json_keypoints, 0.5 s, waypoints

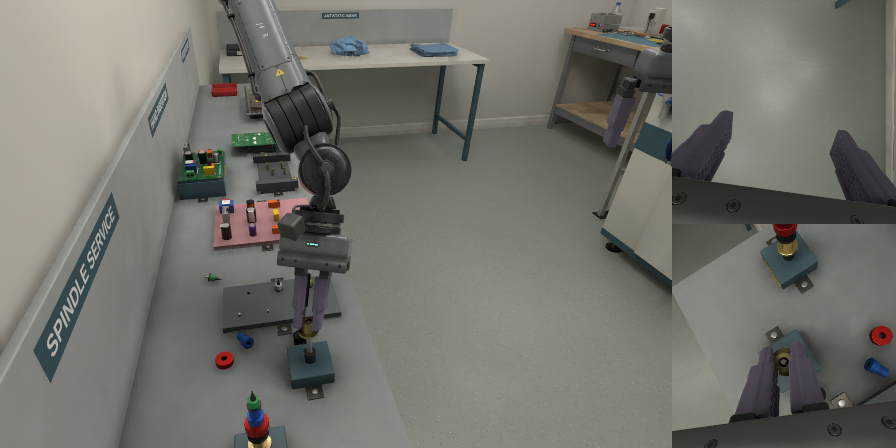R 454 -559 1001, 43 -28 -86, -55 -83 0, 15. L 494 -31 1205, 0 -2 -100, -57 -82 2, 94. Base. Camera 872 -699 1436, -78 33 -53, 39 92 1
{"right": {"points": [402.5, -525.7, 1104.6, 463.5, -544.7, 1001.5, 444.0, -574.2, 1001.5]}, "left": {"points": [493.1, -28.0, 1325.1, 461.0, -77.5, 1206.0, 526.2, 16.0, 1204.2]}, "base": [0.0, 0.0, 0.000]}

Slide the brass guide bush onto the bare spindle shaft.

{"right": {"points": [403.6, -525.6, 1085.0, 459.0, -550.4, 981.0, 447.7, -567.4, 981.0]}, "left": {"points": [493.3, -28.0, 1325.1, 460.9, -77.5, 1206.1, 526.3, 15.9, 1204.1]}, "base": [-0.4, -0.2, 0.000]}
